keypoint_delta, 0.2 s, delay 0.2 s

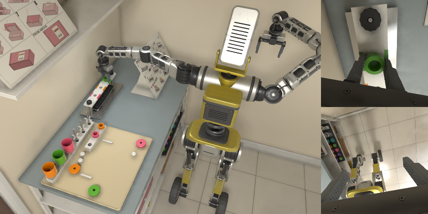R 623 835 1305, 0 100 0, 94 0 -34, 110. L -340 1130 1422, 0 100 0, 81 0 -59, 36. Base. Camera 1250, 1 70 72, 100 -2 0

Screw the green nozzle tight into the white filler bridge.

R500500500 L500500500492500505509500495 B500500500
